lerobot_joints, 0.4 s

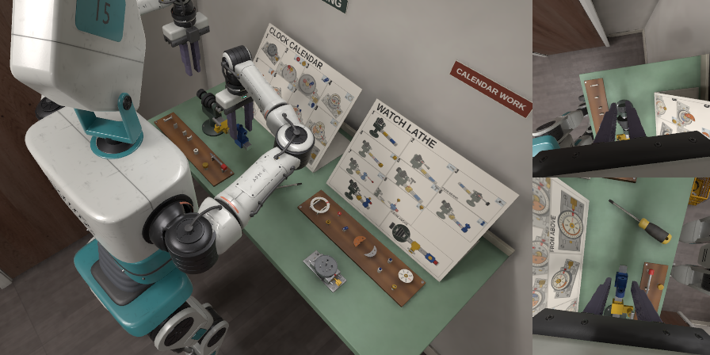R joints 90 -1 -83 74 -92 97 -9, 457 69 113, 0 0 -100, -99 11 0, 46. L joints 99 54 -81 92 -84 107 -57, 481 312 198, 0 0 -100, 99 -11 0, 20. Torso joints 388. Base. Camera -119 -585 1003, 44 42 -79, 70 -72 1
{"right_j1.pos": 90.4, "right_j2.pos": -1.3, "right_j3.pos": -83.1, "right_j4.pos": 73.7, "right_j5.pos": -91.7, "right_j6.pos": 96.7, "right_j7.pos": -9.0, "right_grip.pos": 36, "left_j1.pos": 99.4, "left_j2.pos": 53.6, "left_j3.pos": -80.7, "left_j4.pos": 91.6, "left_j5.pos": -83.6, "left_j6.pos": 106.6, "left_j7.pos": -56.7, "left_grip.pos": 15, "t1.pos": 388.2, "forward.pos": 0.0, "left.pos": 0.0, "turn_left.pos": 0.0}

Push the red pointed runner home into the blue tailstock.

{"right_j1.pos": 93.9, "right_j2.pos": 0.5, "right_j3.pos": -79.9, "right_j4.pos": 80.2, "right_j5.pos": -87.9, "right_j6.pos": 100.7, "right_j7.pos": -3.7, "right_grip.pos": 23, "left_j1.pos": 99.4, "left_j2.pos": 54.1, "left_j3.pos": -80.6, "left_j4.pos": 91.1, "left_j5.pos": -83.9, "left_j6.pos": 106.8, "left_j7.pos": -57.8, "left_grip.pos": 15, "t1.pos": 388.1, "forward.pos": -0.2, "left.pos": 0.0, "turn_left.pos": 0.0}
